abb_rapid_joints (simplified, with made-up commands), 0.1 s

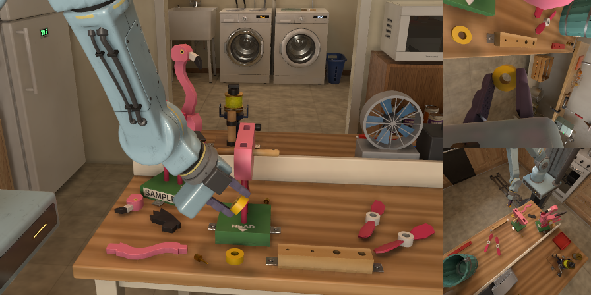R joints 18 41 37 132 16 -36 67, 547 144 165, 64 37 -68, 61 30 73, 32. Torso joints 579. Base. Camera 596 -535 518, -11 92 -37, 99 11 -1
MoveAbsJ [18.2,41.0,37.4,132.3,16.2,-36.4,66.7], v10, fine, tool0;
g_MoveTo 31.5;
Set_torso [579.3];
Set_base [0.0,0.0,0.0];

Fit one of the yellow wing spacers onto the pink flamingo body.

MoveAbsJ [6.9,36.4,32.0,140.9,24.4,-54.3,61.4], v500, fine, tool0;
g_MoveTo 22.4;
